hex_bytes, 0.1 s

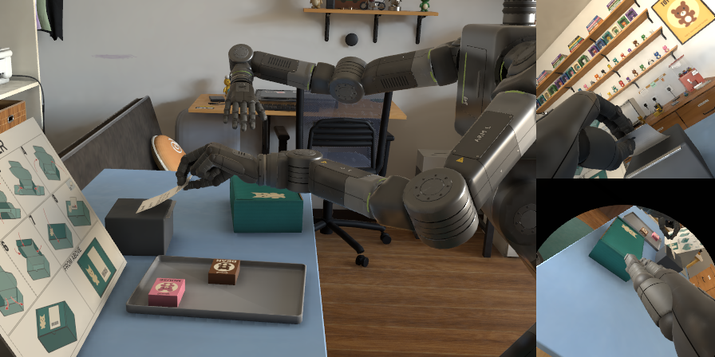R -46 363 1696, 1 99 -16, 5 -16 -98, 30, tips 56 103 74, 26 144 97, 5 153 102, -17 145 97, -40 123 85. L -143 356 1198, -80 60 -1, 60 80 1, 0, tips 15 -45 123, 23 -56 124, 6 -57 124, -10 -43 56, -22 -42 51. Base. Camera 1341, 1 27 96, 100 -3 0

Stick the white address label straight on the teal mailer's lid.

800800800800800800B068008008008008008008008008008008008008008008008417C2789825800804FFF8008008008047F4806800800800800800800800800800800800800
